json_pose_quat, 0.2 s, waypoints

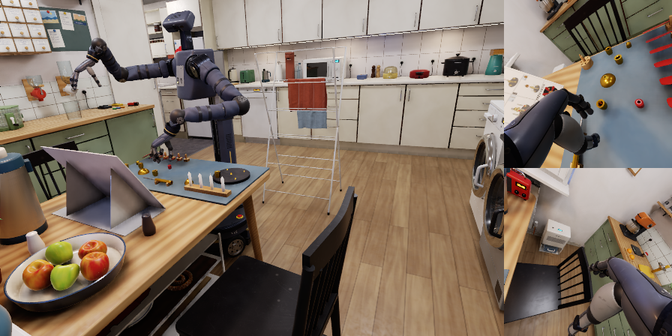R 607 -60 1187, 0 0 -100, 100 0 0, 96, tips 15 -12 123, 21 106 124, 4 106 125, -13 107 122, -28 104 102. L 397 406 847, -1 0 -100, -86 50 1, 36, tips 15 -21 124, 23 -72 125, 6 -72 125, -10 -40 66, -21 -39 59. Base. Camera 719 1753 1270, -48 -80 -35, -84 53 -7
{"right": {"position": [0.607, -0.060, 1.187], "rotation": [0.000, 0.707, 0.707, -0.001], "gripper": 0.096, "thumb": [0.015, -0.012, 0.123], "index": [0.021, 0.106, 0.124], "middle": [0.004, 0.106, 0.125], "ring": [-0.013, 0.107, 0.122], "little": [-0.028, 0.104, 0.102]}, "left": {"position": [0.397, 0.406, 0.847], "rotation": [0.006, 0.498, -0.867, -0.004], "gripper": 0.036, "thumb": [0.015, -0.021, 0.124], "index": [0.023, -0.072, 0.125], "middle": [0.006, -0.072, 0.125], "ring": [-0.010, -0.040, 0.066], "little": [-0.021, -0.039, 0.059]}, "base": [0.000, 0.000, 0.000]}

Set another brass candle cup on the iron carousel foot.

{"left": {"position": [0.435, 0.361, 0.831], "rotation": [-0.002, 0.591, -0.806, -0.002], "gripper": 0.035, "little": [-0.021, -0.039, 0.060]}}
